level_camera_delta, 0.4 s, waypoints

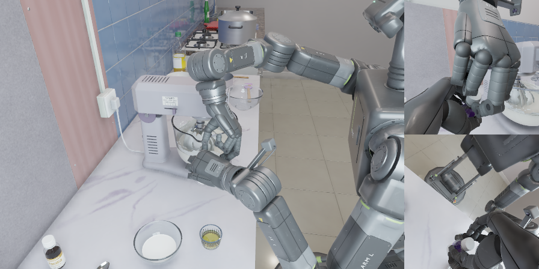R 26 436 629, -40 91 -12, 89 36 -26, 33, tips 15 22 124, 23 70 125, 6 70 125, -10 40 66, -21 39 60. L 5 484 633, -11 69 72, 85 44 -30, 19, tips 16 -26 124, 20 -58 125, 5 -64 125, -13 -64 122, -28 -58 109. Camera 666, -1 52 85, 100 1 0

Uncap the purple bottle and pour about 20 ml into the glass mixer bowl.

R500501499500500500487t499506500i500492500m500492500r500500500l500500500 L500500500500500500485t498467487i500515494m500513494r502509497l500500500
